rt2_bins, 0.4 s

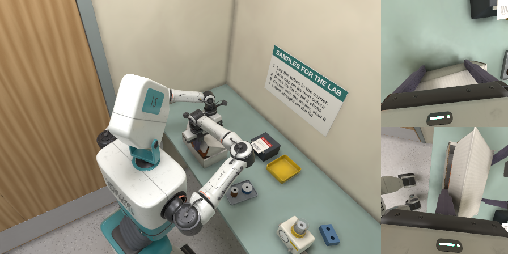R 433 96 92, 11 10 -99, 96 -26 8, 0. L 601 105 42, 2 -27 -96, -26 -93 26, 128. Base. Camera -240 -553 1196, 49 50 -71, 72 -70 0

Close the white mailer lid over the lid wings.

0 140 124 126 123 107 126 255 128 128 128 128 128 128 0 128 128 128
